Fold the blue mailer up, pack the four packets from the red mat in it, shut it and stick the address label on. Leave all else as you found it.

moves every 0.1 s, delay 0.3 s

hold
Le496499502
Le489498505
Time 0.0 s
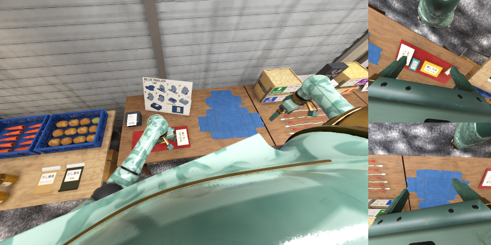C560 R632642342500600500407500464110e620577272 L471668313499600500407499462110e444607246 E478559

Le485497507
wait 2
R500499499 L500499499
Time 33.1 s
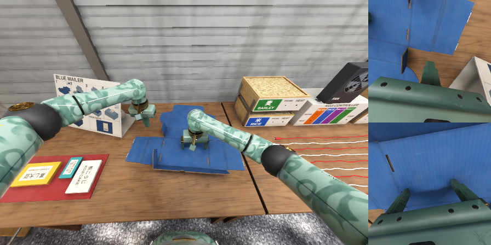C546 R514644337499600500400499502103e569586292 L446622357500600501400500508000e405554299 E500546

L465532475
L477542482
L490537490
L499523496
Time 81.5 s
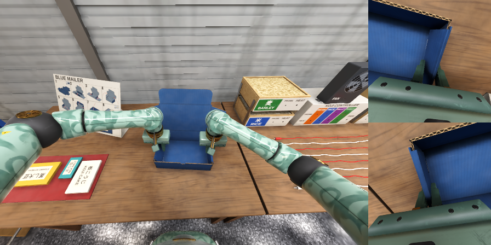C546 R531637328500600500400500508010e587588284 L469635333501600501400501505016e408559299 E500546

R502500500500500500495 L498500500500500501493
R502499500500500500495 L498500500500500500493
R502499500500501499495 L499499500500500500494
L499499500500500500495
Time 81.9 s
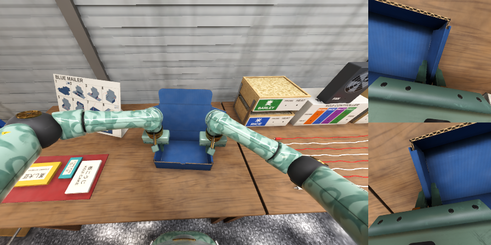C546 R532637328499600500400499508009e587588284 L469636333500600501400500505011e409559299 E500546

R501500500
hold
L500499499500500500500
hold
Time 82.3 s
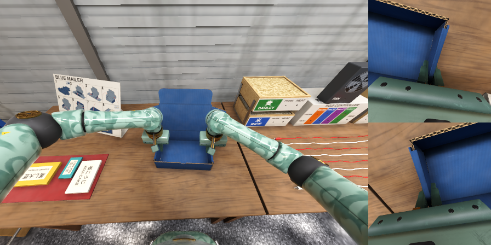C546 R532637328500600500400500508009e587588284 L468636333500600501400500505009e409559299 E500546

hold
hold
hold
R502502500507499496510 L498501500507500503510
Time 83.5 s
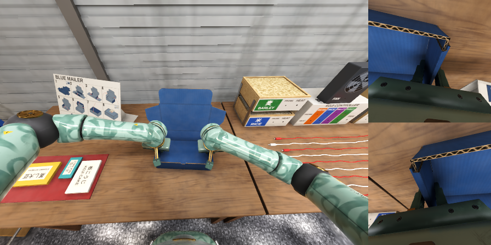C546 R534638328517593532401516505030e588593279 L466636333487593535401484505030e408559299 E500546

R503503500 L498502500
R503505500 L498505500
R503508500500500499500 L498508500
R503509500 L498508500
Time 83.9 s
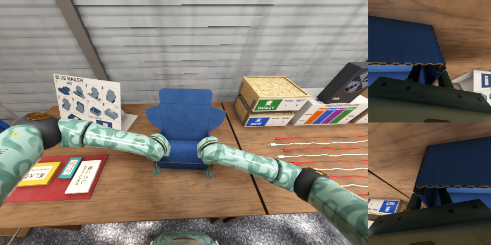C546 R535638328523586546403523505037e589594277 L465636333482585549403477505037e410560299 E500546

R502509500 L499509500
R501511500 L500512500
R500512500 L500513500
R500512501
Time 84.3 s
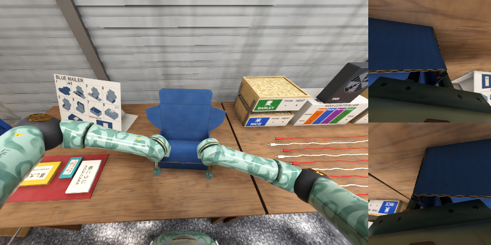C546 R535640328522586546403523505037e589595278 L466638333482586548403477505036e410561299 E500546

L500511501
L500510501
hold
hold
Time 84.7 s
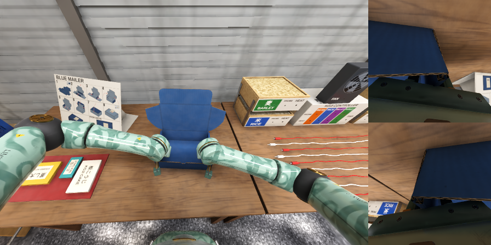C546 R535641329522587545403522504036e589595278 L466639333482587547403477506036e410562300 E500546

hold
hold
R500511502 L500511501
R500512502 L501512501
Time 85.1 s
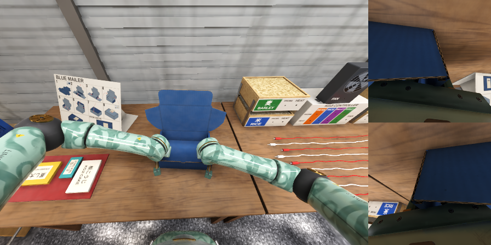C546 R535641328522587544403523504036e589595278 L466639333482587546403477506036e410562300 E500546

R500513502 L501512501
hold
hold
hold
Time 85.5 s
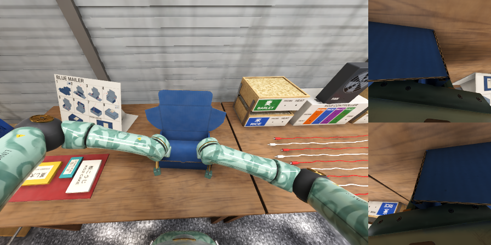C546 R535641329522587544403522504036e589595278 L466639334483587546403477507036e410562300 E500546

R499505502 L501505502
R498499502 L502498502
R497494502 L503494502
R497491502 L503491501
R498493501 L502493500
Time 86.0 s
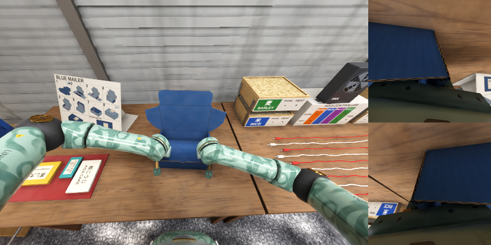C546 R534641328522587543403522504036e588595277 L466638333483587546403477507036e411562299 E500546

hold
hold
hold
hold
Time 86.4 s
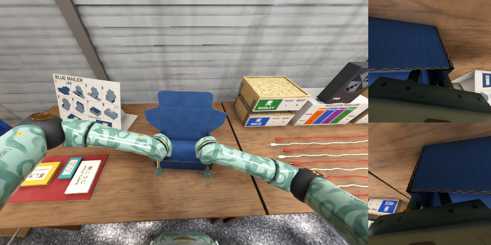C546 R534638328523586545403524505036e587595277 L467636333481586548403476505036e411561299 E500546

R500481496500500500508e500496503 L500482497500500500508
R500463493499500500500e500494506 L499462494
R502453490496500502500e502489510 L495449489
R506453487492500504500e513470521 L487449484499501500500
R517456485489500505500e530449526 L470460483497507501500
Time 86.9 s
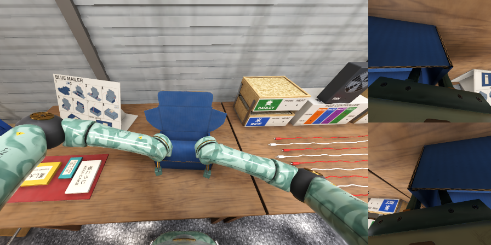C546 R533633327523586546403524505044e587594278 L467631332481585548403476505044e410556300 E500546

R529461484488500505500e542441517 L454475484494514502500
R539471484488501505500 L444492486492519503500
R546479485488501505500 L440502488491520503507
R550485487488501505500 L439507488491520503500
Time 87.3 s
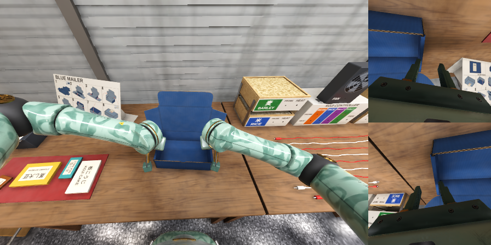C546 R538613322517592535402518502044e598576286 L458612326484587547404476513044e394545293 E500546

R552486488488500505500 L440507489492521503511
R552487488488500505500e536484463 L440507490492521503500
R552487487488501505500e532484462 L439507490492521503510
R552488487488501505500 L439507489491521503500
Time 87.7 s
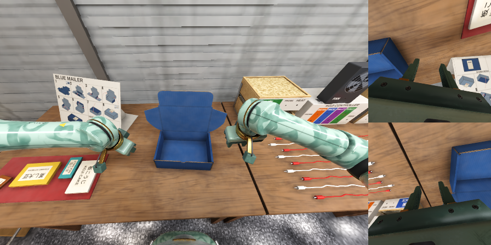C546 R557604316510597520400510501044e617566275 L433613321494592539413475543061e370545267 E500546

R547489488489500504500 L440507489491521503510
R530492493493500503500 L440508490492521503500
R511497498 L440508490492521503509
L439508490492521504500
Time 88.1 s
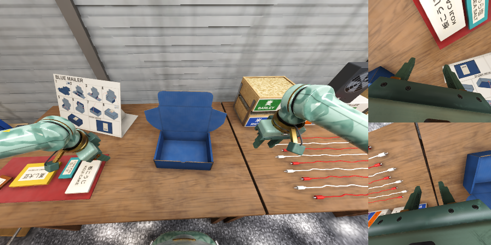C546 R579598311501600504400501500044e629559259 L407616316500596528432480570081e362544245 E500546

L439507490492521504510
L439507490492521504500
R500500499 L440507490492520503509
L440507490492520503500
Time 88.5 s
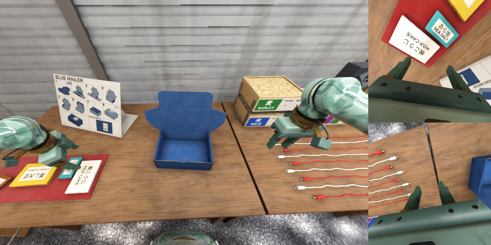C546 R584597310499600500400499500044e630557257 L381620312503599515457487590100e361543237 E500546

L440507490493518503500
L439507490496512503500
L444507490
L464505493
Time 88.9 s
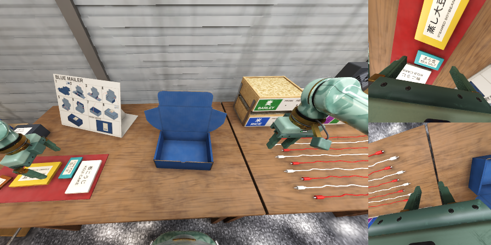C546 R584597310499600500400499500044e630557257 L355622308502600503485498599109e361544239 E500546

L487502498
hold
hold
hold
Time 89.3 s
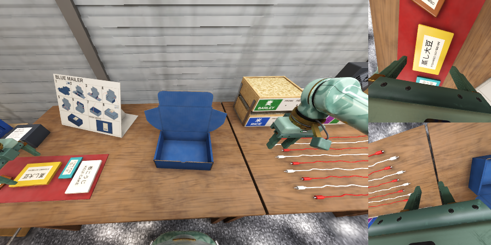C546 R584597310500600500400500500044e630557258 L336625304501600500492500600109e362545242 E500546

hold
L501500500
hold
hold
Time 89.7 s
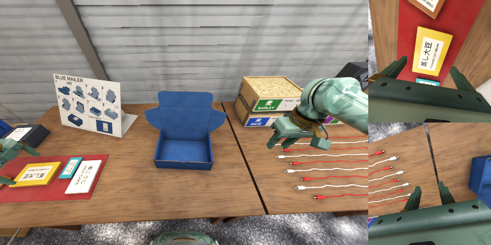C546 R584597310500600500400500500044e630557257 L336625304500600500492500600109e362545242 E500546

L500500500
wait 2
L498519498
L496536496
L496535497
L498525499
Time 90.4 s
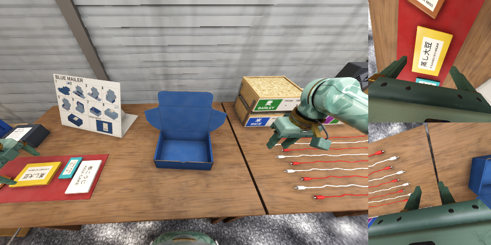C546 R584597310499600500400499500044e630557258 L336626305500600501492499600109e362545243 E500546

L500514499
L501507499
L500503500
hold
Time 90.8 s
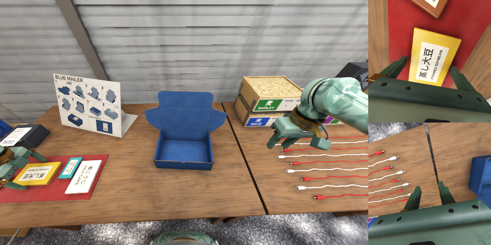C546 R584597310499600500400499500044e630557257 L335639303501600500493500600109e363549247 E500546

hold
L500499499500500500488
hold
L500500499
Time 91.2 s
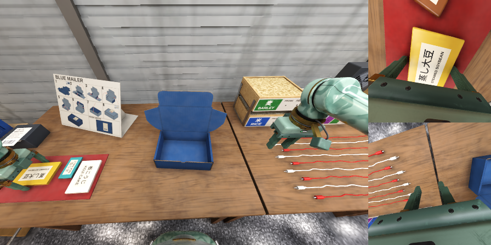C546 R584597310500600500400500500044e630557257 L335641304500600500492500600109e363550248 E500546

L500500500500500500496
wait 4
L500474500
L503449501
L513441501
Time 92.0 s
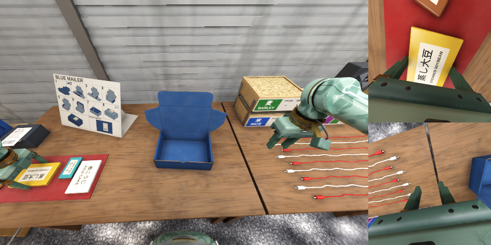C546 R584597310499600500400499500044e630557258 L335641304500600500493500600100e363550248 E500546

L526446503
L542463507
L555481509499501499500
L561493510499502499500
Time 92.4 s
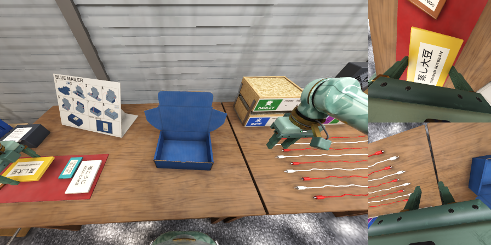C546 R584597310500600500400500500044e630557258 L338622304500600501492499600100e361543238 E500546

L563498509
L563499509500502499500
L563499509500503499500
L563499510
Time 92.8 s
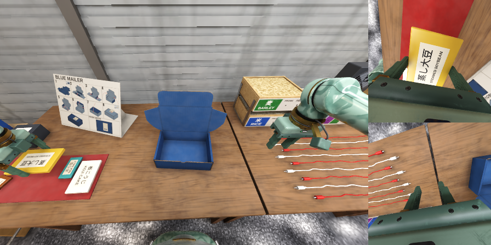C546 R584597310500600500400500500044e630557258 L361615308500600500494500600100e361543238 E500546

L563499510500502500500e506501530
L562498509500502500500
L561498509500502500500
L561499509499502499500
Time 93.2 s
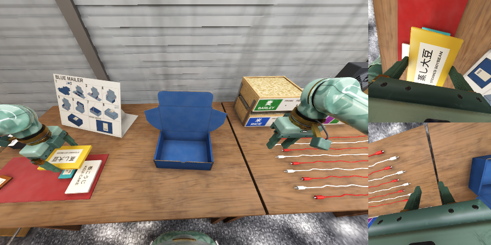C546 R584597310500600500400500500044e630557258 L388615312500600500496500600100e363544248 E500546

L562499509500502499500
L562499509500502499500
L561499509500502500500
L561498509500502500500
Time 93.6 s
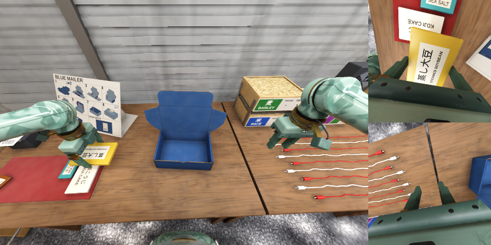C546 R584597310500600500400500500044e630557257 L414614316500600499499501600100e369545265 E500546

L562498509500502499500e536499542
L561499509500502499500e541498540
L561499510501502500500
L561499510
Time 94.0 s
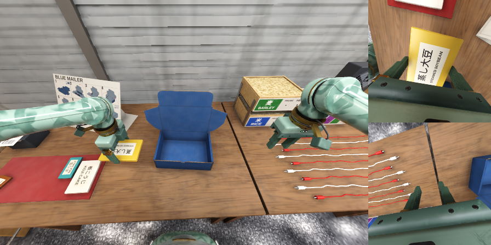C546 R584597309500600500400500500044e630557257 L440614320500600499502501600100e383546284 E500546

L561499510
L561498510500501499500
L560498510
L561499510
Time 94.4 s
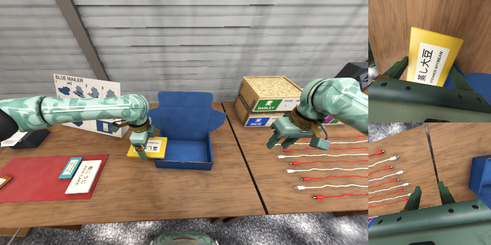C546 R584597310500600500400500500044e630557257 L467615324499600500504500600100e404547299 E500546

L557499509
L535498506
L511498502
L499499501
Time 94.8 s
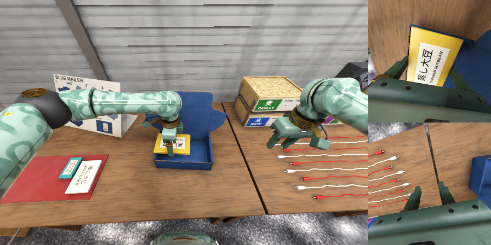C546 R584597310500600500400500500044e630557257 L493615328500600499505501600100e429548306 E500546

hold
L500502501
L500519501
L499538502
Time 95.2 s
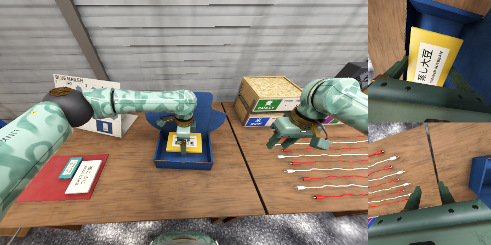C546 R584597310500600500400500500044e630557258 L499615329500600500505500600100e432548306 E500546

L499548501
L500547500
L500536499
L499522500
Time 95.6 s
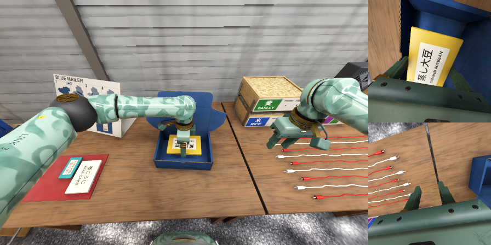C546 R584597310499600500400499500044e630557257 L499626330500600499505501600100e433557305 E500546

L499513500
L500508499
L500504499
L500501500501500500510
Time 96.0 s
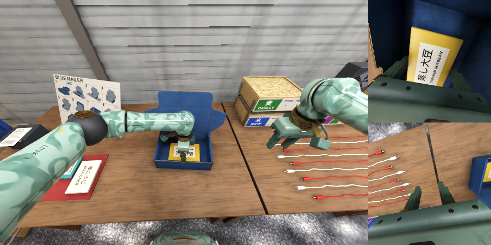C546 R584597310499600500400499500044e630557257 L499640330500600499505501600100e435564303 E500546

L499501500500500500500
hold
hold
hold
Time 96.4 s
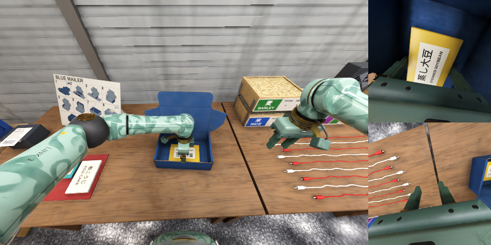C546 R584597310499600500400499500044e630557258 L499642330500600500505500600110e435565303 E500546

hold
hold
hold
L499499499
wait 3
L500483499
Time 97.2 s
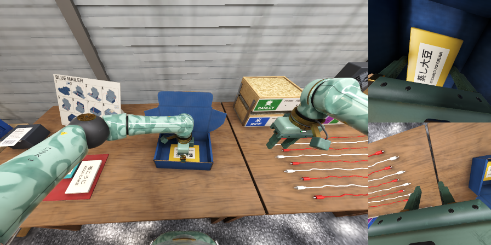C546 R584597310499600500400499500044e630557257 L499642330500600500505500600110e435565303 E500546

L500467498
L500460498
L500460498
L499460498
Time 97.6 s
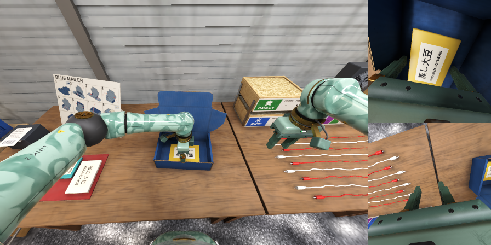C546 R584597310499600500400499500044e630557257 L499635330500600500505500600110e434561304 E500546

L496463497
L486468494
L476475492
L468486490
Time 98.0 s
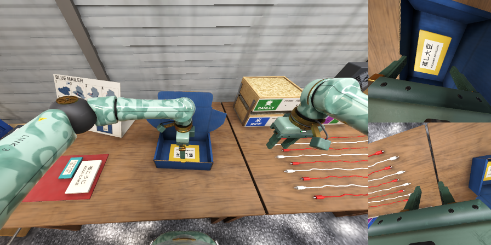C546 R584597310499600500400499500044e630557257 L498618329501600500505500600110e430550306 E500546

L464495489499499500500
L462500489499493500500
L462501489500486501500
L462500488500482501500
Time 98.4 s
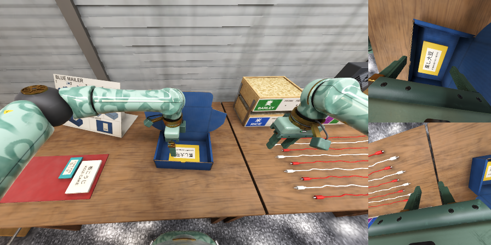C546 R584597310499600500400499500044e630557257 L486611325501600500504500600110e417545304 E500546

L462500488499481500500
L462500489499481500500
L462500489499481501500
L462500489500481501500
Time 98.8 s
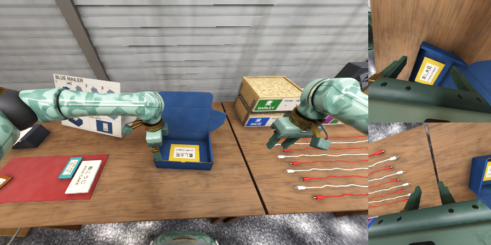C546 R584597310499600500400499500044e630557257 L469611320501600500480500598110e401543298 E500546

L463500489500481500500
L463500488499481500500
L463500488499481501500
L462502489500481501500
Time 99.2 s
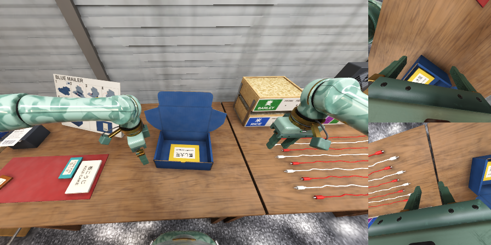C546 R584597310499600500400499500044e630557257 L453611316501600501453500589110e387542288 E500546

L462504489500481500500
L463506488500482500500
L464507488500481501500
L464509488499481501500
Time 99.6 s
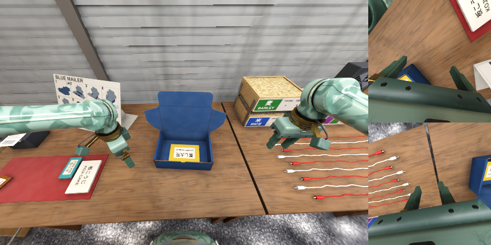C546 R584597310499600500400499500044e630557257 L437612311501600501430500572110e376541275 E500546

L464510488499481500500
L464510488500481500500
L464509488500481501500
L464509489500481501500
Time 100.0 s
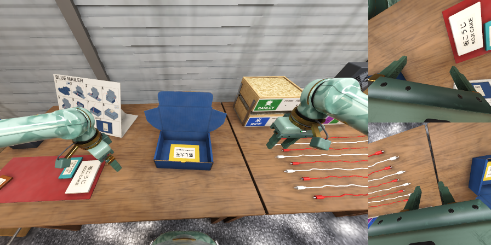C546 R584597310499600500400499500044e630557257 L421616306501600500413501549110e367543261 E500546

L464510489500482500500
L465510488500482500500
L464509488500481501500
L464509488500481501500
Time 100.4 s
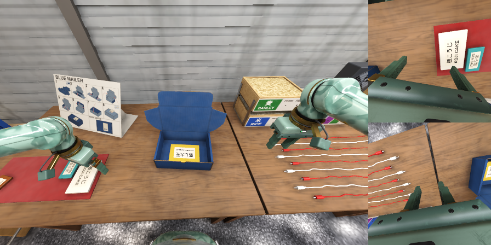C546 R584597310499600500400499500044e630557257 L406621301501600500403501523110e363544247 E500546

L467509489500483500500
L479506493500489500500
hold
hold
